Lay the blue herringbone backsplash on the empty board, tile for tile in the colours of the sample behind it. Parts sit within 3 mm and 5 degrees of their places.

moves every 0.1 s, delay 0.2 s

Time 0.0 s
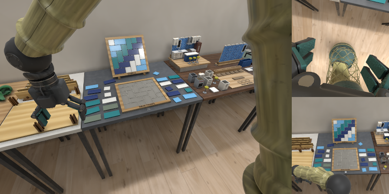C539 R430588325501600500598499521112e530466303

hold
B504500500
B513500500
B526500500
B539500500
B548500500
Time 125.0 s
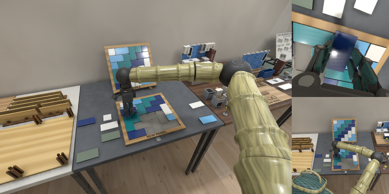C539 R480639389500600500470500595047e597566365

R546506494500499499500e540505482
R539506495
R528506497499499499500
R518504498
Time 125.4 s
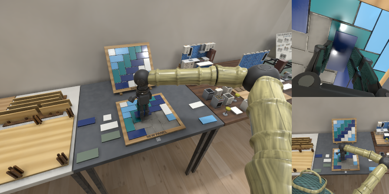C539 R500642387500600501468499595047e616567357

R508502499
hold
hold
hold
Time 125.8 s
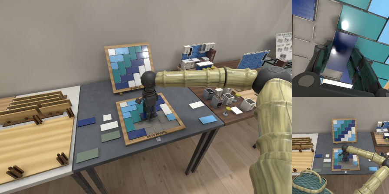C539 R505643387501600499468501595047e620568355

R499504500
R500507500
R500507500
R500505500500500500510
R499502499500500500508
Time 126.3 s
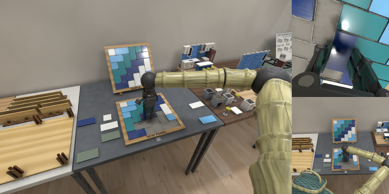C539 R505645387501600499468501595047e619568355

Re501505500
hold
hold
R500500500
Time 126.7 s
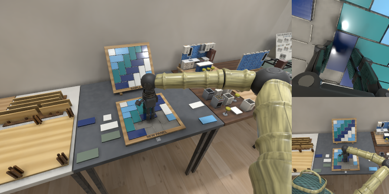C539 R505646386501600499468501595047e620570355

hold
hold
R500495500
R499491500
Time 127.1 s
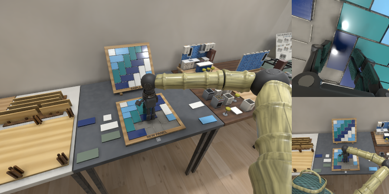C539 R505646387501600499468501595056e620570355

R493487498
R485486495
R473487492e481492510
R464490489e472494514
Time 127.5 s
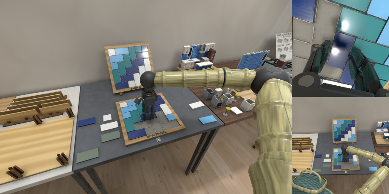C539 R502641386500600499468501595056e617567356

R454494487e462497518
R448497485e454499520
R445500484e451499519
R444501484e449499517
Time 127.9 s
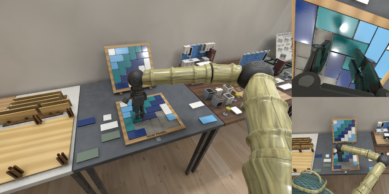C539 R483638380501600499468501595056e602565363

R446504484e451501514
R448506485e451503512
R455509487e458505509
R462510489e463507507
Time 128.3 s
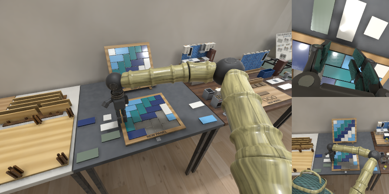C539 R460639373501600499468501595056e579565370

R473510492e474505504
R483508495501500501500e484504502
R493505497
R498500499
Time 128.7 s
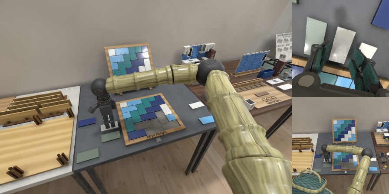C539 R448644370501600500468501595056e567567372

hold
hold
R500508500
R500515499
R500515499
